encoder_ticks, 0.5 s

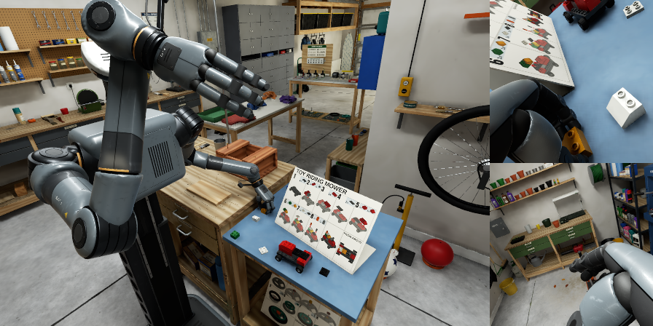R joints 78 17 -12 113 32 -114 101, 537 13 1608, 33 75 -57, 91 -41 -1, 96, tips 17 -13 122, 29 106 123, 6 107 125, -18 107 121. L joints -44 16 33 99 72 -51 -62, 155 539 838, -1 0 -100, -100 5 1, 26, tips 17 -24 123, 25 -67 124, 6 -66 124, -13 -40 61. Torso joints 852. Base. Camera 832 -306 1687, -61 65 -46, 75 66 -7
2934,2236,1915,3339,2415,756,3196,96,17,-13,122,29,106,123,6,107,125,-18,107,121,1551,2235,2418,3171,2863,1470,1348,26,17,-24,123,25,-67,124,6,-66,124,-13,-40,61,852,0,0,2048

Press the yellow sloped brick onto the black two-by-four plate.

2934,2236,1916,3340,2416,755,3196,96,17,-13,122,29,106,124,6,107,125,-18,107,121,1520,2240,2431,3248,2850,1446,1408,11,19,-42,119,24,-57,122,6,-57,121,-13,-41,57,852,0,0,2048
